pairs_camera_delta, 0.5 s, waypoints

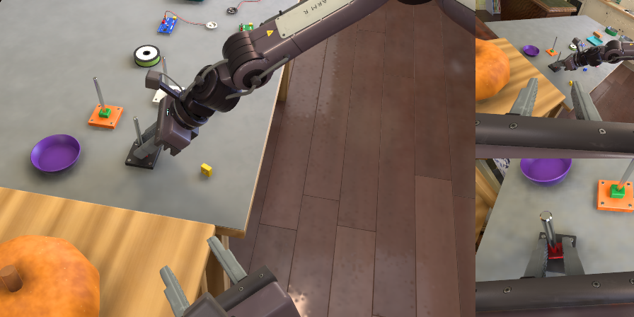R -182 -23 991, -71 46 54, 0 -77 64, 20. L -43 107 523, -40 -43 81, 84 -52 15, 45. Camera 1626, 0 -64 -77

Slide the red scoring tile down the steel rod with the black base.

R: position x=+0 y=+0 z=+1 rotation rx=+0.2 ry=+0.4 rz=-0.2 grip=+25 | L: position x=+0 y=+0 z=+0 rotation rx=+0.1 ry=+0.0 rz=+0.0
